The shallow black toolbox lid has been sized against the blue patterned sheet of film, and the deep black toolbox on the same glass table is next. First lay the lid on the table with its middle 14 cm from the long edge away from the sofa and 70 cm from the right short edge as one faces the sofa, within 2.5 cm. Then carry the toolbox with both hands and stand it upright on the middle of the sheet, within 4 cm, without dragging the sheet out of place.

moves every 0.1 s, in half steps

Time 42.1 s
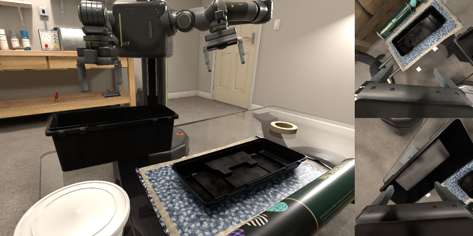C518 R444527404500600500597500477110e426499470 L550509432516590460406526521110e600451496

R498498502 L500498502500500500460
L500510496490502500460
L500528484476508501460
L503542476464512505460
L505550472456518507460
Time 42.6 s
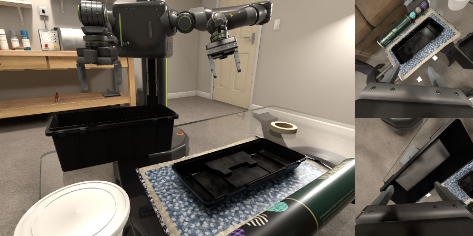C518 R444527404500600500597500477110e426499470 L550517427511580442407528522070e600451499

L507548476452522509466
L510538480452526513500
L510528484454530513500
L510528486462536511500
L514528484468542509500
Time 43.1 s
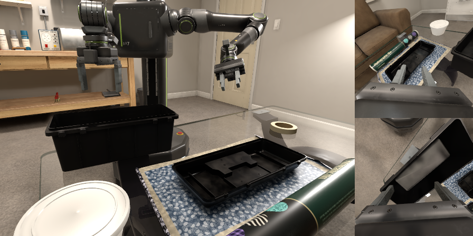C518 R444527404500600500597500477110e426499470 L553527421482550416412529536042e603462515

L512526486480536506500
L504524490490524502500
L500518490494518500500
L500514490496516500500
L500506486492516502500
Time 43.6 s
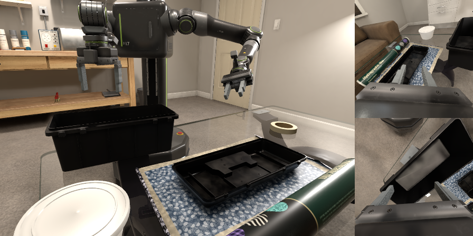C518 R444527404500600500597500477110e426499470 L554533417463542417421532552042e602476523

L500510488494516502500
L502520492498514498500
L500522488498516498500
L487530470494524500500
L469550449492534500500
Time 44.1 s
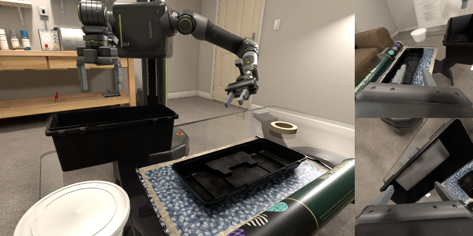C518 R444527404500600500597500477110e426499469 L552541411447538424432534565042e597491521

L460564437500534496500
L456568437508526492500
L459564443514516488500
L465556449516512484500
R500498504 L471548457516510482500
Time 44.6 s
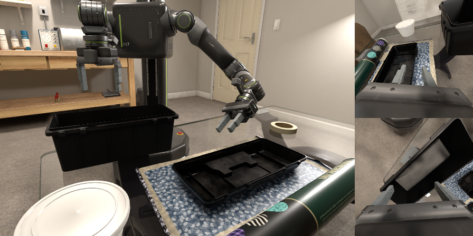C518 R444527404500600500597500477110e426499470 L542559394437550440449532580042e579517501

L475540465514506484500
L484524482508504490500
hold
L500498502500500498500
hold
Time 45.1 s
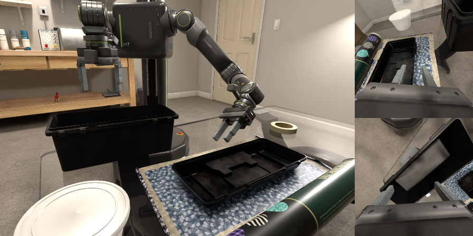C518 R444527404500600500597500477110e426499470 L539563391439557445453531583042e573521494

hold
hold
hold
L500496502
L500494502
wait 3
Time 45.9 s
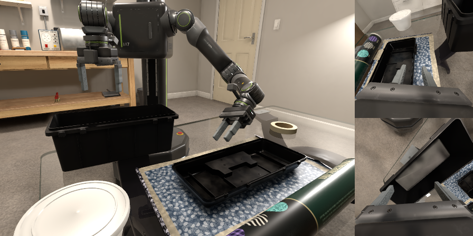C518 R444527404500600500597500477110e426499470 L539563391439557445453531583042e573520494

L494516492
L488534482
L486542480
L488540482500500498500
L492534486
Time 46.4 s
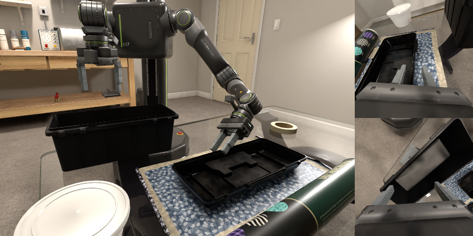C518 R444527404500600500597500477110e426499470 L537573386439557445454531583042e566524488

L494526490
L496512494
hold
L500500502
L500500502500500500460
L500500502500500500460
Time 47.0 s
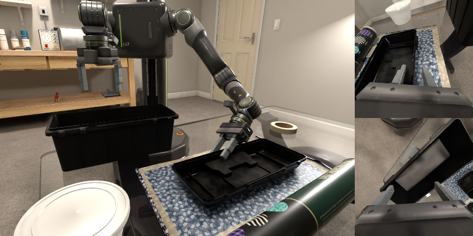C518 R444527404500600500597500477110e426499470 L537575385440558445454531583042e563525486

L500498502500500502460
hold
L500498502498500502469
hold
hold
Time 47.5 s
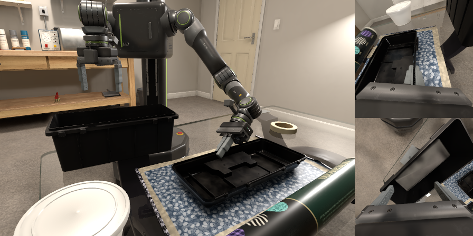C518 R444527404500600500597500477110e426499470 L537575384440557444454531583004e563525486

hold
hold
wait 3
L500478504
L500454504
L500438500
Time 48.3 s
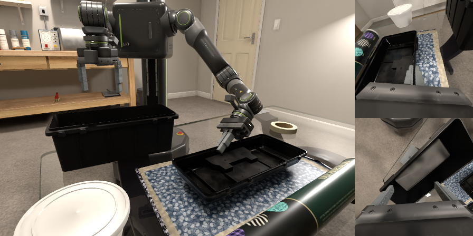C518 R444528404500600500597500477110e426499470 L537569385439557445453530583003e566524487

L498440502
L498460502
hold
hold
hold
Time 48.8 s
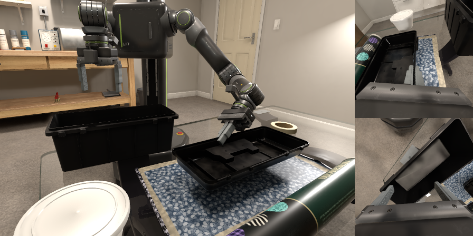C518 R444527404500600500597500477110e426499470 L537563385439557445453530583003e569522488

L511498524498498498500
L525500551498496498500
L538502575498496500500
L544502589500494500500
L544504597500492500500
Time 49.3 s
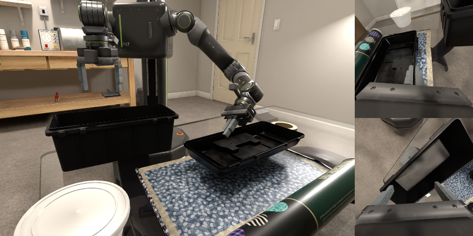C518 R444527404500600500597500477110e426499470 L545564402442558442449531581003e579518503

L540502601498492500500
L533500603498492498500
L525498607500494498500
L509496608500496500500
L493496608
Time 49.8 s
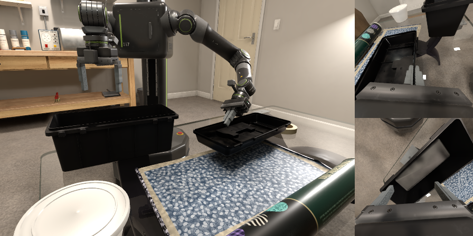C518 R444527404500600500597500477110e426499470 L552565431446557438444531577003e591504528

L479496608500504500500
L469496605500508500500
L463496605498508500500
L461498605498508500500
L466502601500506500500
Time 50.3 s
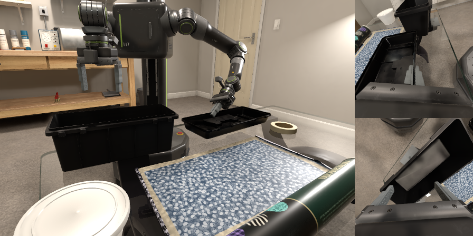C518 R444527404500600500597500477110e426499469 L543564460443557441449531580003e592493548

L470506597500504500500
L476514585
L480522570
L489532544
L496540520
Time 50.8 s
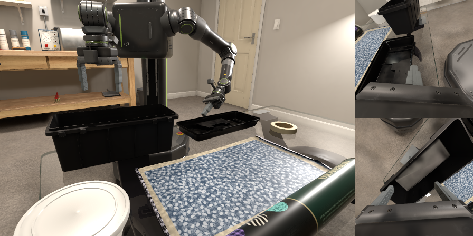C518 R444527404500600500597500477110e426499469 L538570477442556441449532580000e584494565

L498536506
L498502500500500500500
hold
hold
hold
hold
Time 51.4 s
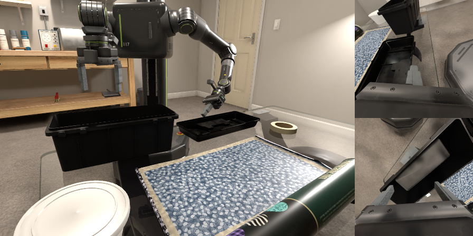C518 R444527404500600500597500477110e426499469 L538570477442556441450532580000e583494566

L500482502500500500540
L502466502500500500540
L510470504502500500540
L520486506502500500540
L516508500502500500537
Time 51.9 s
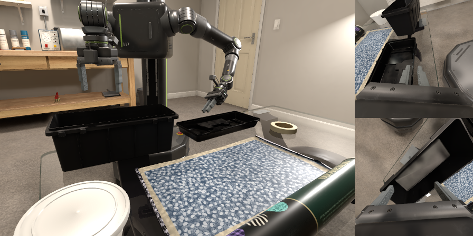C518 R444527404500600500597500477110e426499469 L540565478442557442450531581019e589486563

L506526492
L498536486
L494536484
L494530486
L496524490
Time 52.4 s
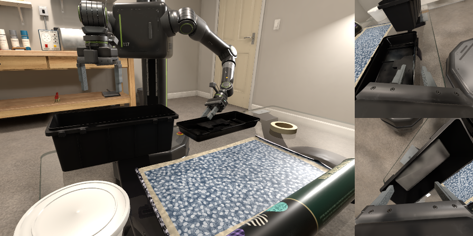C518 R444527404500600500597500477110e426499469 L540574474442557442450530581041e583497563

L498514496
L498504500
L498500500500500500460
L498500500498500500460
L498500500498500500460
